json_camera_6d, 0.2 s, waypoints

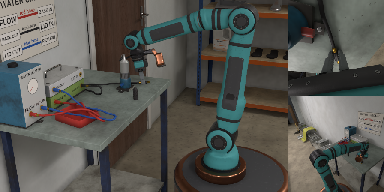R -6 -77 2061, 20 90 37, -5 -37 93, 14. Camera 721, -2 -93 -38
{"arm": {"position": [-0.006, -0.077, 2.061], "rotation": [-0.978, 0.208, 0.032, -0.049, -0.373, 0.927], "gripper": 0.014}}

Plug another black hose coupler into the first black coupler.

{"arm": {"position": [-0.007, -0.086, 2.058], "rotation": [-0.974, 0.225, -0.007, -0.092, -0.370, 0.924], "gripper": 0.000}}
